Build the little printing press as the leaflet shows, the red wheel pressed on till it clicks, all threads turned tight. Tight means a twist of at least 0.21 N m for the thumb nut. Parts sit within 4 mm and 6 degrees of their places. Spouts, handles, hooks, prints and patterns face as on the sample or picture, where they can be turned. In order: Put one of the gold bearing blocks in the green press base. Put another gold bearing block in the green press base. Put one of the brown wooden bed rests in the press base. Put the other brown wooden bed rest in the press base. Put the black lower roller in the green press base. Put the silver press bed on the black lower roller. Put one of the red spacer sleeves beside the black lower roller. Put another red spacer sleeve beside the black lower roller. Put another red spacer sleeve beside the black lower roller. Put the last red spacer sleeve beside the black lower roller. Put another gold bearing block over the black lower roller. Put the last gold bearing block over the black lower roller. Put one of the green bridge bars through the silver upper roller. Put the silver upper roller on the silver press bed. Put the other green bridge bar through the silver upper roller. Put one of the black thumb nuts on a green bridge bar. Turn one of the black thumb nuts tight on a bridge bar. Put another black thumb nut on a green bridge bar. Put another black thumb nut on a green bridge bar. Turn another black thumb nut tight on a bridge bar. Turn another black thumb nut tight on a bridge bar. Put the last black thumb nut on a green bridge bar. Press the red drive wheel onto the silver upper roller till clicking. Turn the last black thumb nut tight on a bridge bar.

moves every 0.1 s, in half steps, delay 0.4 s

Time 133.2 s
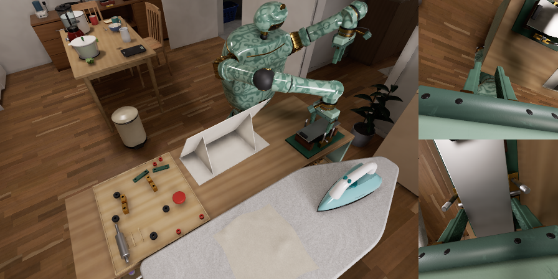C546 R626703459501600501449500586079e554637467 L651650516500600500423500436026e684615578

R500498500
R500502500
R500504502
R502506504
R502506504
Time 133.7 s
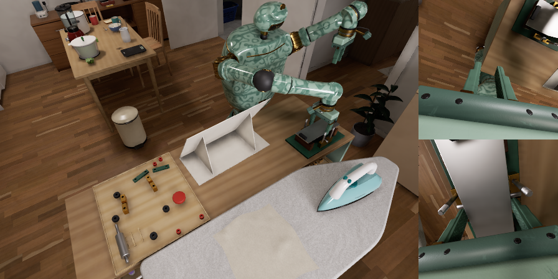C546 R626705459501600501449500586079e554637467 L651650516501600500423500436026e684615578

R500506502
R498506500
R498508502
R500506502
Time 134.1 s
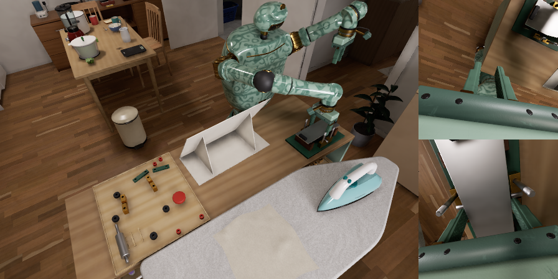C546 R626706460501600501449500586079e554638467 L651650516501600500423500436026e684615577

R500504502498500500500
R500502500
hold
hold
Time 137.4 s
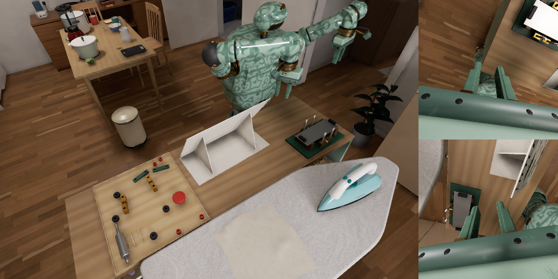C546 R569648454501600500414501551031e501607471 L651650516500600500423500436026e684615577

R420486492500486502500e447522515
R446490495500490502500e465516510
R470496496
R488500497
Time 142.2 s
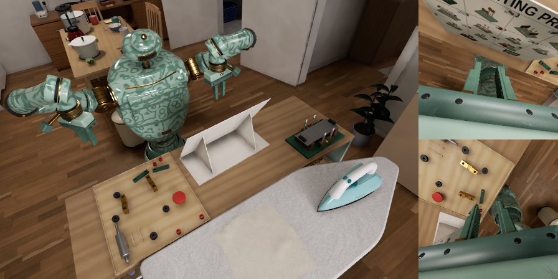C546 R390642393500600500406500534031e329616420 L505650458501600500423500437026e540615519

hold
hold
hold
hold
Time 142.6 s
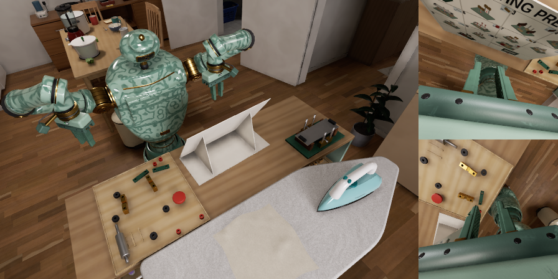C546 R389642393500600500406500534031e327616419 L504650457501600500423500437026e538615518

L486506497
L466516490
L441528481
L421538474
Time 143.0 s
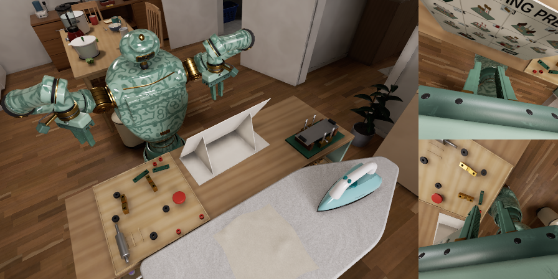C546 R389642393500600500406500534031e327616419 L504650457501600500423500437026e538615518

L410546469
L404548469500500500500
L404546469
L402548469
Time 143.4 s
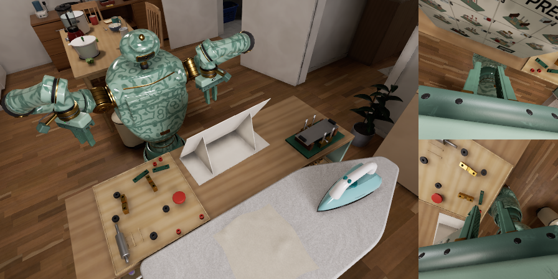C546 R389642393500600500406500534031e327616419 L495654454501600500423500437026e537616513

L404548467
L406548467
L404548467498498500500
L404548467
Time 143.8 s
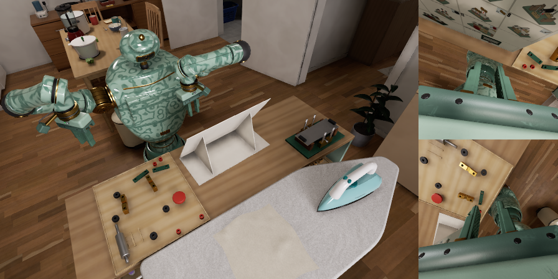C546 R389642393500600500406500534031e327616419 L474664448501600500423501437026e531618496

L406550467
L406556467
L414564469
L423574474
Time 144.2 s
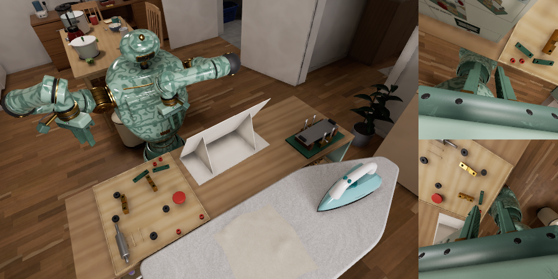C546 R389642393500600500406500534031e327616419 L454675441501600500423501436026e518622479

L451584483
L478588491
L494572498
L498548500
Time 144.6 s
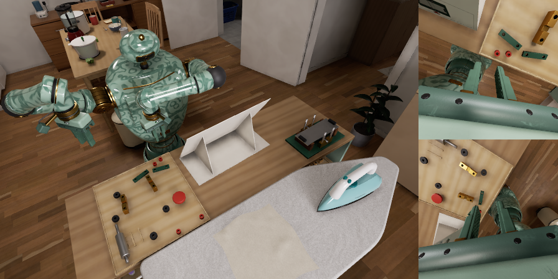C546 R389642393500600500406500534031e327616419 L435687435501600500423501436026e502629465

L500524500
L500512500
hold
hold
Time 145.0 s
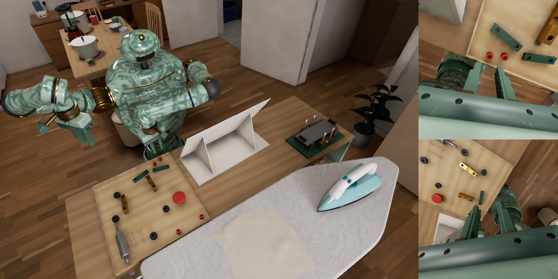C546 R389642393500600500406500534031e327616419 L430704433501600499423500436026e496640460

hold
L500512500498500498500
L500526498496500496500
L498544498
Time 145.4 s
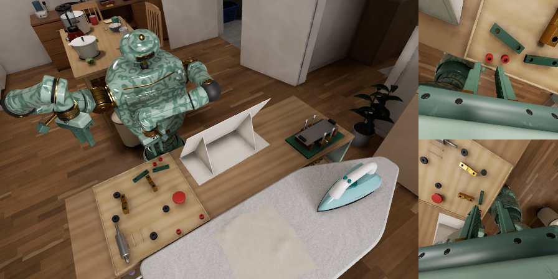C546 R389642393500600500406500534031e327616419 L430706433501600499423500436026e497641460

L498552498
L500546500
L502532500
L500520502
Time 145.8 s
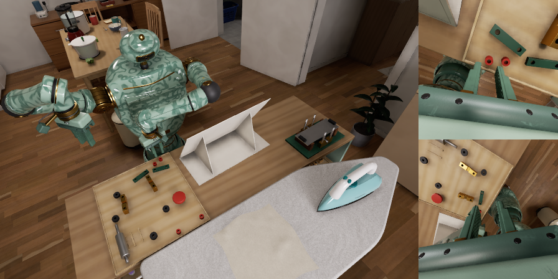C546 R389642393500600500406500534031e327616419 L430710432502600498423500436026e496643459

L500514502
L500508502
hold
hold
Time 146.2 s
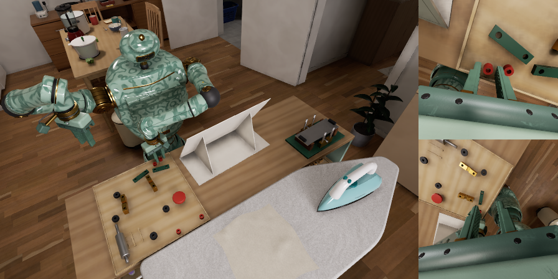C546 R389642393500600500406500534031e327616419 L430719432502600498423500436026e495649458

L500500500500500500474
hold
hold
hold
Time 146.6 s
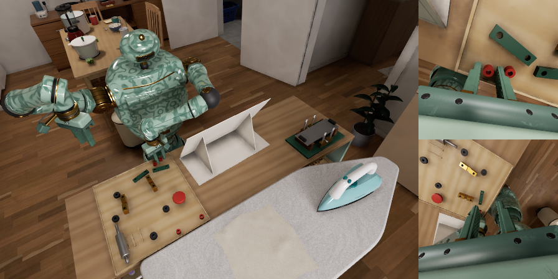C546 R389642393500600500406500534031e327616419 L430720432502600498423500436026e495650458

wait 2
L500482502
L500460502
L500428502
R502500504 L500404502
R507508510 L502390500502502500500
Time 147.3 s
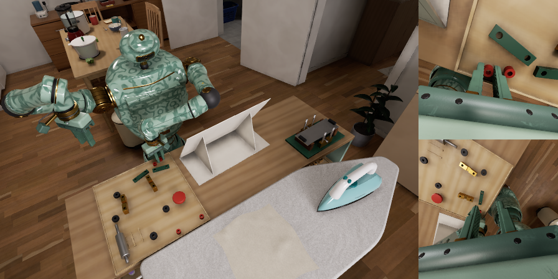C546 R389642393500600500406500534031e327616419 L430720432502600498423500436017e495650458

R517520519500498500500 L508388498502504500500
R534538534500496500500 L530394498502506500500
R550552547500494500500 L556404495500506500500
R557560555500494500500 L577418492500506502500
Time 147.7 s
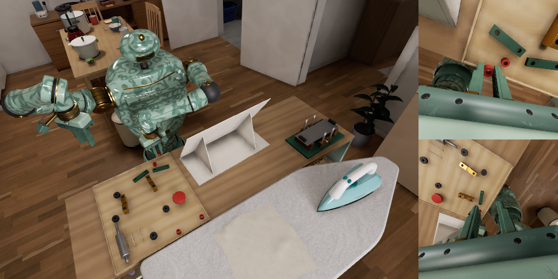C546 R389643393500600500406500534031e327616419 L430707432502600497423500436017e496641459

R559564559500494498500 L587428493502506502500
R559566559502494498500 L591434491502504500500
R559566559502494498500 L593436491502504500500
R559568559500494498500 L597438489500504500500
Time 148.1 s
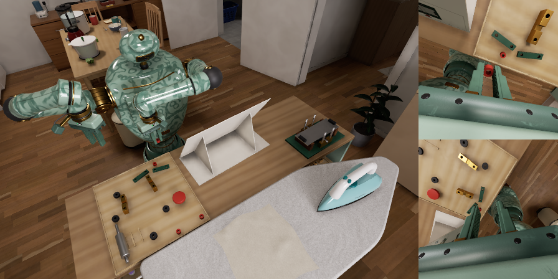C546 R395650399500600500405500532031e329620415 L436684431502600498421500439017e500627465

R559568559500494498500 L597440489500504500500
R557572555502492500500e562514471 L595440489500504500500
R551576551502492500500 L593440489500506500500
R544584546500494498500 L597438489500506498500
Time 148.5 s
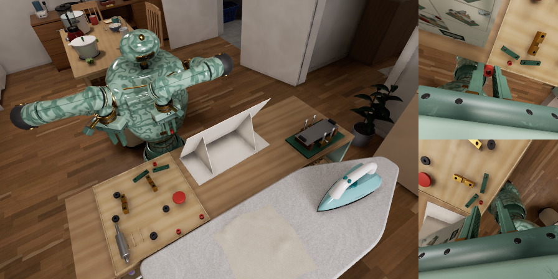C546 R408664411500600500404500527031e336624409 L455670429501600499418500442017e512619475

R536588538500494498500 L595440489500504498500
R521588521502494498500 L589444491500504500500
R506584508502494498500 L581448490500504500500
R500564502500496498500 L558460493500504498500
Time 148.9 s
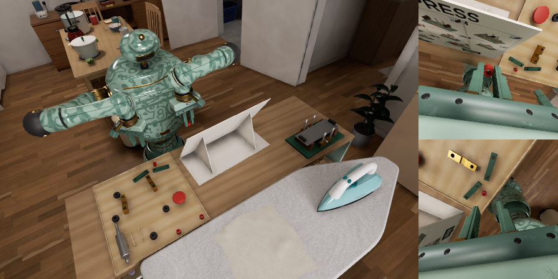C546 R420680422500600500403500522031e349627403 L476657426500600499416499445017e518614485

R498540502 L536476496
R500520500 L516490499
R500510500 L504496500
hold
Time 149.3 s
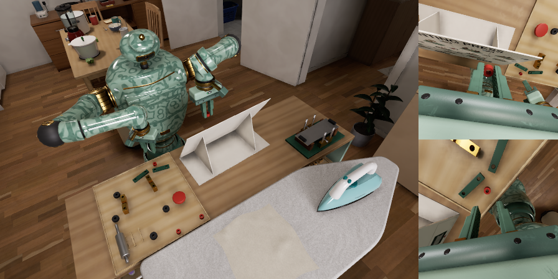C546 R425698427501600501402500518031e358636398 L495645424499600499415499448017e519608491

hold
hold
R500512496
R502526492502500500500
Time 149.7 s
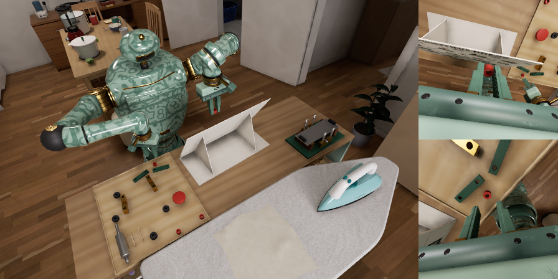C546 R425704427501600501402501518031e358640397 L500642424500600500414500449017e518607492

R502544494
R500556498
R498550502
R500536502
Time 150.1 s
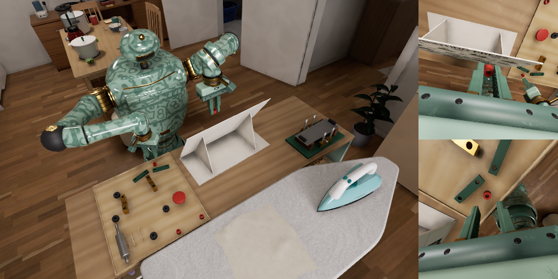C546 R425705427501600501402501518031e358641397 L500642424501600500414500449017e518607492

R500522502
R500514500
R498508500
hold
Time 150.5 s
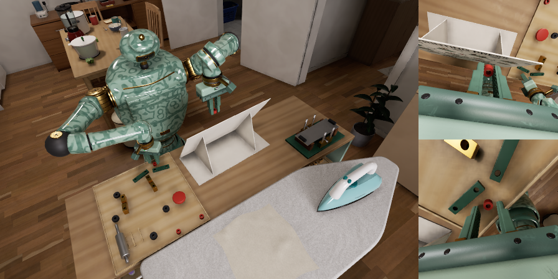C546 R425716426501600502402501518031e359647396 L500642424501600500414500449017e518607492

hold
R500498502500500500469
hold
hold
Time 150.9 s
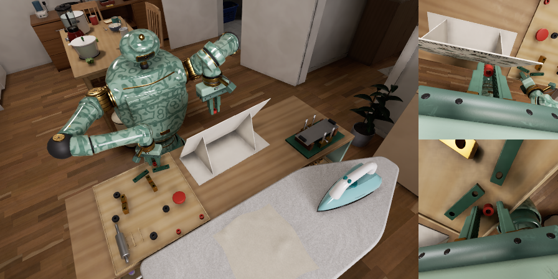C546 R425720426501600502402501518031e359649396 L500642424501600500414500449017e518607492

hold
hold
hold
R500484500e502484502
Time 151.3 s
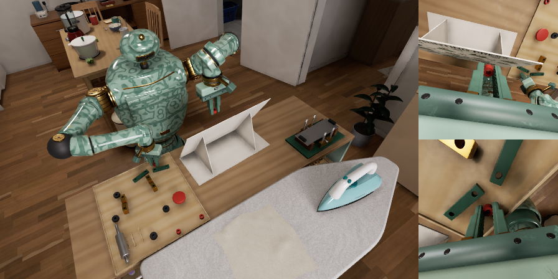C546 R425720426501600502402501518016e359649396 L500642424501600500414500449017e518607492

R500466500
R500438502
R500412502500498500500
R500398500500490500500
R500394496500482500500
R499398482500476500500
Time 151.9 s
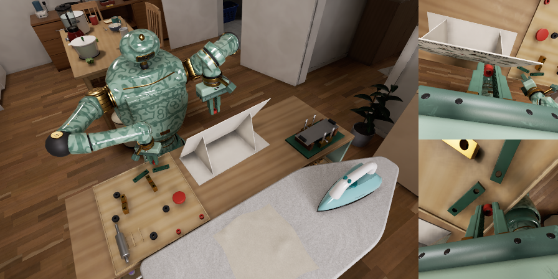C546 R425715426501600502402501518016e359646396 L500642424501600500414500449017e518607492

R498402464500472502500
R497410446500472502500
R497416436498472500500
R496420428498472500500
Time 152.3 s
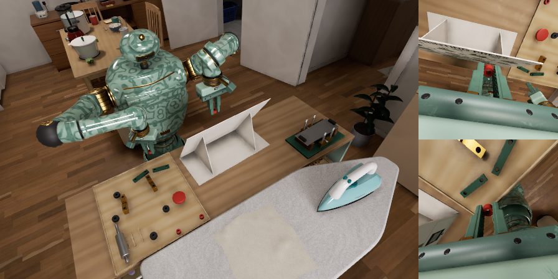C546 R425693425502600501400502508016e356635399 L500642424501600500414500449017e518607492

R494424426498474500500
R494424424498474500500
R496426422498472502500
R496426420498472502500
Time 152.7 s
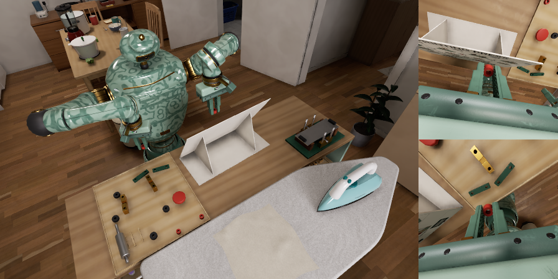C546 R425674413501600501401501488016e352626403 L500642424501600500414500449017e518607492

R496426422498474500500
R496432426496476500500
R495440436496478500500
R496456454498484502500
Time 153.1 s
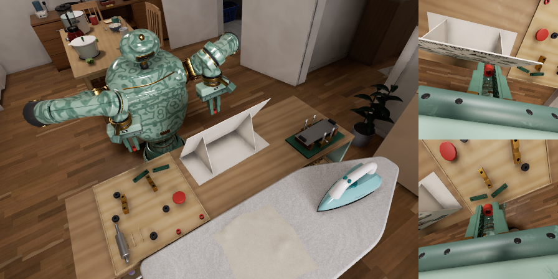C546 R423658397500600502405501468016e352618406 L500642424501600500414500449017e518607492

R498472472498490502500
R499488486
hold
hold
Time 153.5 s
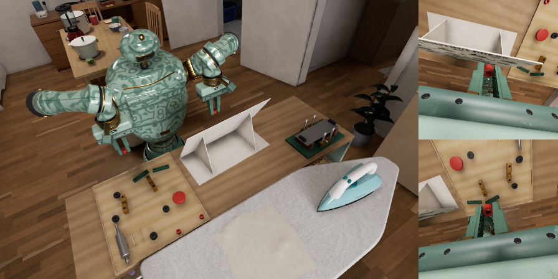C546 R423644382501600501412501452016e359609411 L500642424501600500414500449017e518607492

hold
hold
hold
B500502500
B500506500
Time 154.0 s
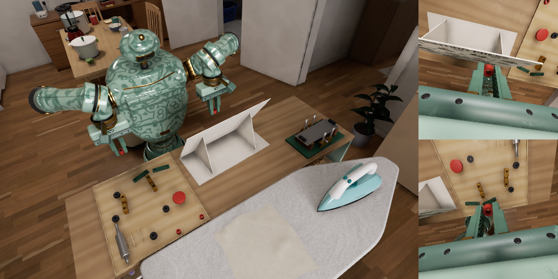C546 R423642380500600500413500450016e360608411 L500642424501600500414500449017e518607492

B501513500
B502520500
B502527500
B502533500
B503539500
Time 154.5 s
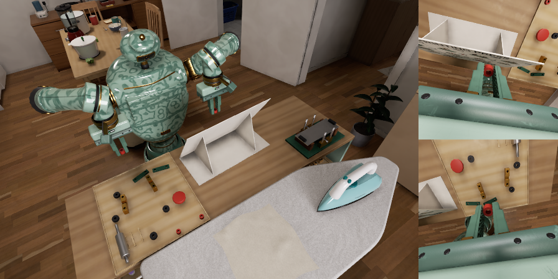C546 R424642381500600500413500450016e361608412 L501642424501600500414501449017e519607492

B503545500
B504550500
B504555500
B504559500
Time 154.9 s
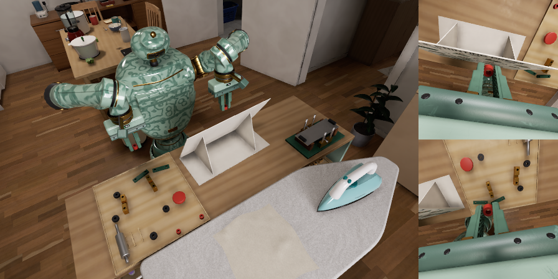C546 R437642387500600500413500450016e375608418 L515642430501600500414501449017e533607499

B504564500
B505567500
B505569500
B505570500
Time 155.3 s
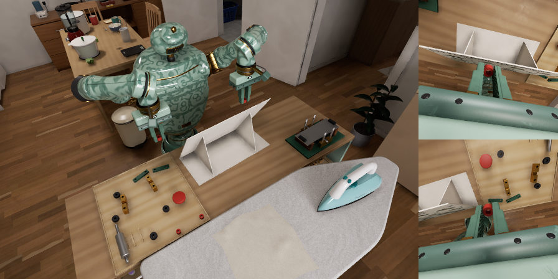C546 R455642395500600500413500450016e390608425 L533642439501600500414500449017e547607506

B505570500
B505571500
B505570500
B505569501
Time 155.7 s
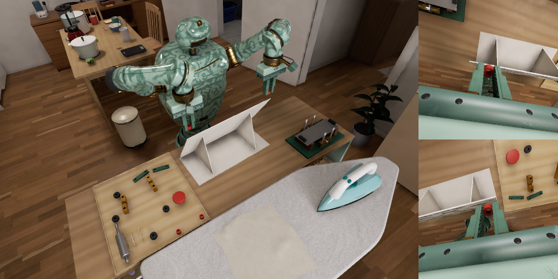C546 R481642408500600500413500450016e415608437 L559642451501600500414500449017e573607518

B505568501
B505565500
B505562500
B504557500
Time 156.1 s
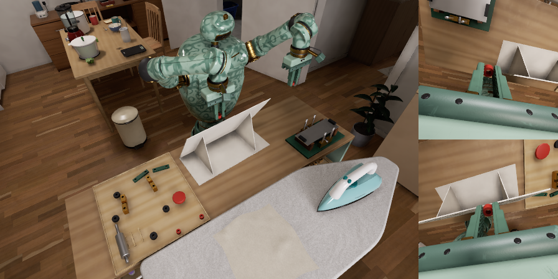C546 R509642421500600500413500450016e442608450 L586642464501600500414500449017e600607530

B504553500
L496498500 B503549500
B503544500
B503537500
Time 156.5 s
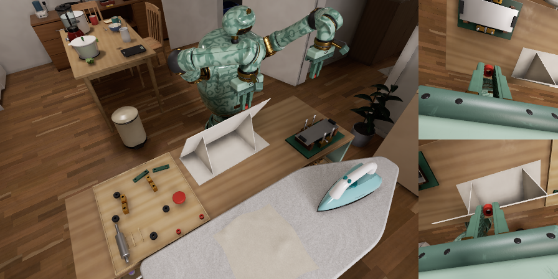C546 R534642432500600500413500450016e468608462 L612642476500600500414500448017e626607543

B503531500
B502524500
B501518500
B500511500
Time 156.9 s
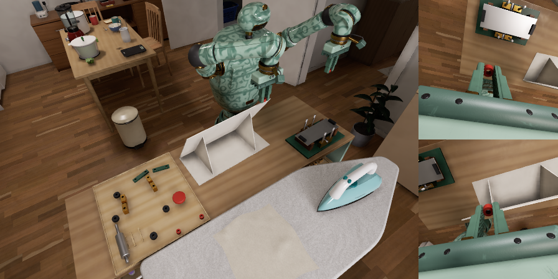C546 R552642441500600500413500450016e487608471 L630642485500600500414500448017e645607552

hold
hold
hold
hold
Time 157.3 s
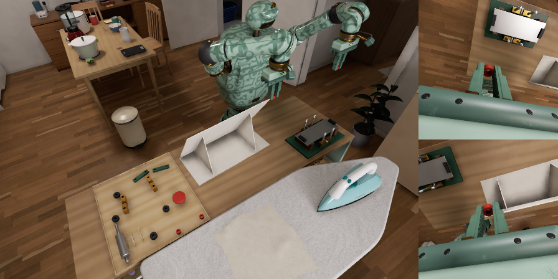C546 R561642445500600500413500450016e497608476 L638642488500600500414500448017e655607556

hold
L490510495
L479524485
L464544470
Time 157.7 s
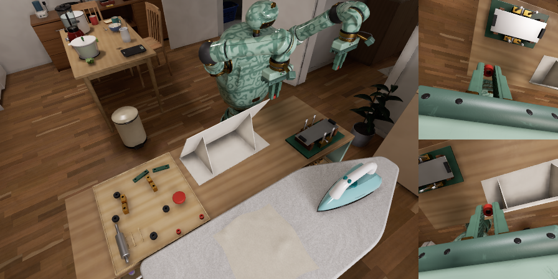C546 R561642445500600500413500450016e498608476 L638642488501600500414500449017e656607557

L452560459
L442570453
L439574449
L441576451498500500500
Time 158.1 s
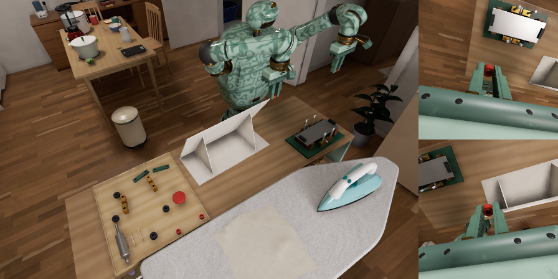C546 R561642445500600500413500450016e498608476 L636646486501600500414500448017e655608555

L442578453
L448580457
L454586461
L471588474
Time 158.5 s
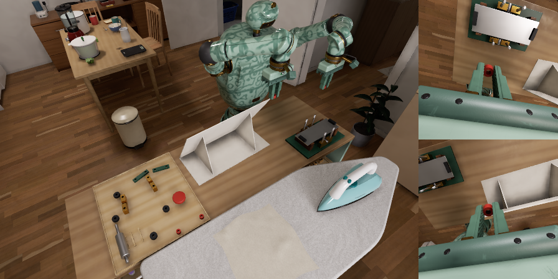C546 R561642445500600500413500450016e498608476 L623661476501600500414501449017e651615544

L487586487
L496568496498500500500
L500544500
L500520502
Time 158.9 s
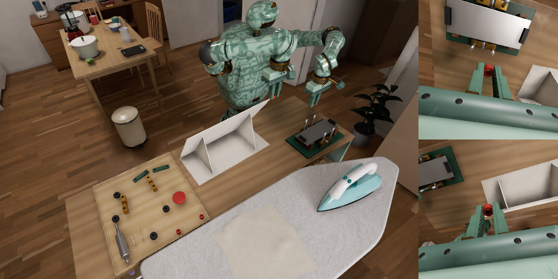C546 R561642445500600500413500450016e498608476 L613679467501600500414501449017e645626534

L500510502
hold
hold
hold
